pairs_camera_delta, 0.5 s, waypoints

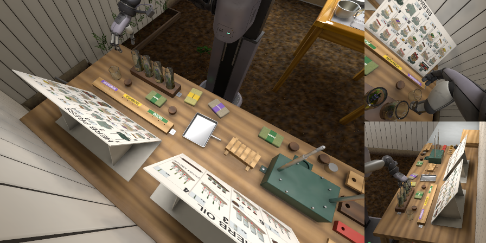R -226 -305 709, 0 49 87, -74 59 -33, 50, tips 13 8 105, 20 70 105, 5 71 105, -8 34 55. Base. Camera 652, 0 -49 -87

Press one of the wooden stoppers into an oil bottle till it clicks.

position x=-23 y=+55 z=+13 rotation rx=-0.4 ry=+10.5 rz=+18.9 grip=-1 thumb thumb_x=+0 thumb_y=+0 thumb_z=+0 index index_x=+1 index_y=+0 index_z=+0 middle middle_x=+0 middle_y=+1 middle_z=+0 ring ring_x=+0 ring_y=+0 ring_z=-1 | base forward=+0 left=+0 turn_left=+0.0
